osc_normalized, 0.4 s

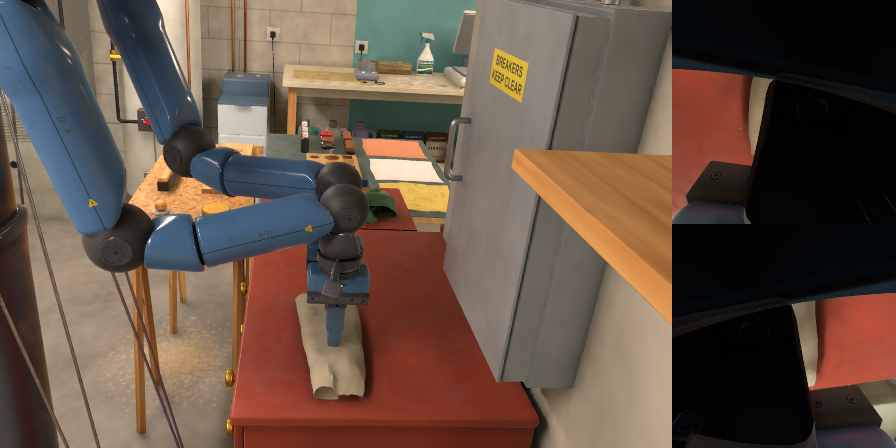R 489 -148 968, -1 0 -100, 100 0 -1, 0. L 489 -41 968, 0 0 -100, -100 0 0, 0. Base. Camera 417 -979 1530, 7 91 -40, 100 -5 6

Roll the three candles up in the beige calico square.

[-0.006, 0.000, -0.008, -0.001, -0.006, 0.000, 1.00, -0.005, 0.000, -0.013, 0.000, 0.000, 0.000, 1.00, 0.000, 0.000, 0.000]
